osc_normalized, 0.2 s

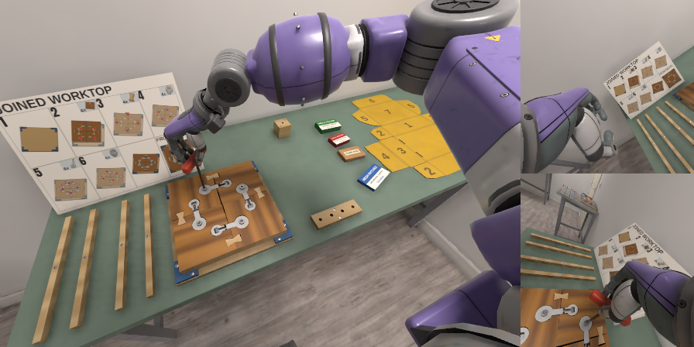R 508 -1 171, 0 6 -100, 54 84 5, 13, tips 15 31 125, 21 60 126, 5 59 125, -12 57 120. L 397 401 408, 0 0 -100, -100 0 0, 12, tips 18 -28 106, 18 -66 108, 6 -43 74, -10 -40 65. Base. Head -22 49. Camera 141 -29 504, 61 -24 -76, -37 -93 0

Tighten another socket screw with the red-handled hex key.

[0.003, 0.001, -0.017, -0.003, 0.002, -0.056, 0.99, 0.000, 0.000, 0.000, 0.000, 0.000, 0.000, 0.000, 0.000, 0.000, 0.000, 0.000, 0.000, 0.000, 0.000, 0.000, 0.000, 0.000, 0.000, 0.74, 0.000, 0.000, 0.000, 0.000, 0.000, 0.000, 0.000, 0.000, 0.000, 0.000, 0.000, 0.000, 0.000, 0.000, 0.000, 0.000, 0.000]
